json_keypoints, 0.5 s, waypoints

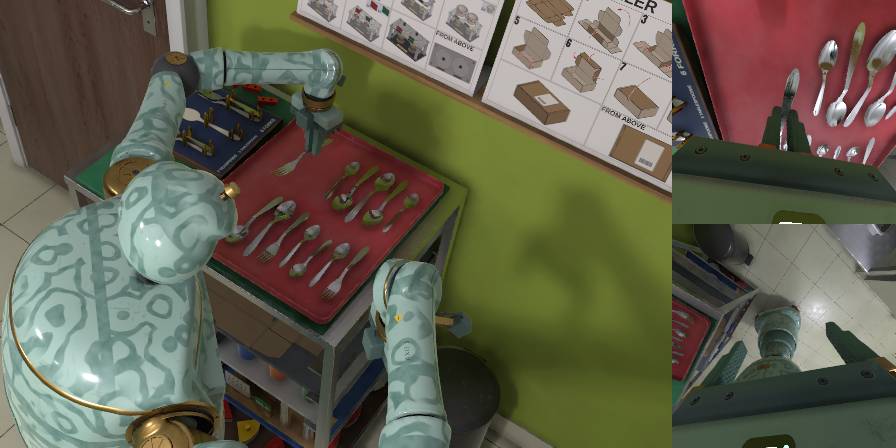R 387 -142 1151, 0 0 -100, 0 -100 0, 110. L 450 542 959, -3 -3 -100, 50 -86 1, 10. Base. Camera 74 -727 2225, 22 62 -75, 96 -26 7
{"right": {"points": [386.9, -142.0, 1271.2, 386.6, -76.9, 1151.2, 386.7, -206.9, 1151.2]}, "left": {"points": [454.1, 545.2, 1079.0, 457.5, 528.9, 959.3, 442.5, 554.7, 959.1]}, "base": [0.0, 0.0, 0.000]}

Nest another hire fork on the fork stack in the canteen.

{"right": {"points": [386.6, -141.7, 1271.3, 386.5, -76.7, 1151.3, 386.5, -206.7, 1151.3]}, "left": {"points": [369.4, 654.5, 1093.5, 365.9, 639.0, 973.8, 372.7, 664.1, 973.2]}}
